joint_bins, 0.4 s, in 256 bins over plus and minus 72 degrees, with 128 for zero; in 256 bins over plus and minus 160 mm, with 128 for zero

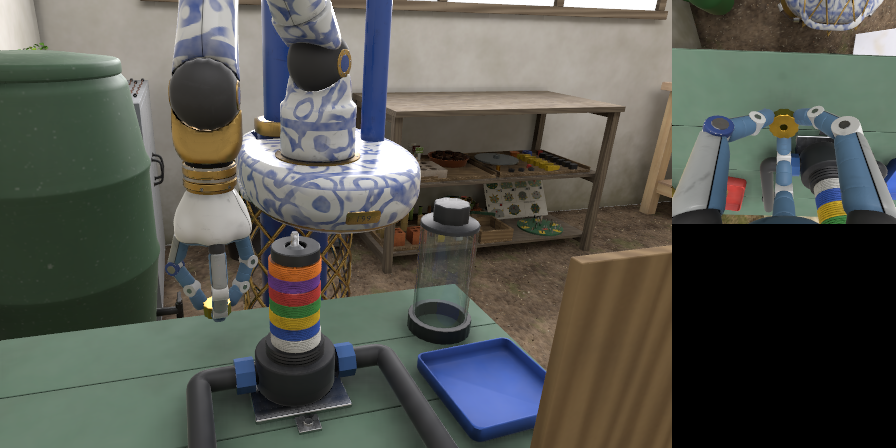R joints 46 35 18 118 -22 30 -75, 405 -212 59, 0 -1 -100, 46 89 -1, 26, tips 0 -21 145, 18 10 145, -19 11 145. Torso joints 559. Base. Camera 978 -230 386, -89 26 -37, 27 96 3

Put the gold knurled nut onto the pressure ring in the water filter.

130 125 131 129 128 131 124 20 128 129 128 127 127 127 130 128 127 128 128 128 128
